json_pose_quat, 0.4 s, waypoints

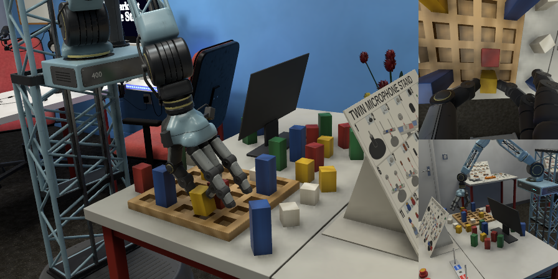R 719 -200 886, 11 11 -99, 99 7 11, 29, tips 0 -27 175, 30 99 175, 0 25 178, -30 99 175. Camera 1394 -863 1302, -66 68 -31, 73 67 -7
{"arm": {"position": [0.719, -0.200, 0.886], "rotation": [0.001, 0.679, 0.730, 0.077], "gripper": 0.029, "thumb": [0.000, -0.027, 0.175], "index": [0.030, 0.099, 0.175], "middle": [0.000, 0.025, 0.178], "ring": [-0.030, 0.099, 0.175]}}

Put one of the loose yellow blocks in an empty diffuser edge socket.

{"arm": {"position": [0.717, -0.203, 0.879], "gripper": 0.014, "thumb": [0.000, -0.005, 0.167], "middle": [0.000, -0.009, 0.162]}}
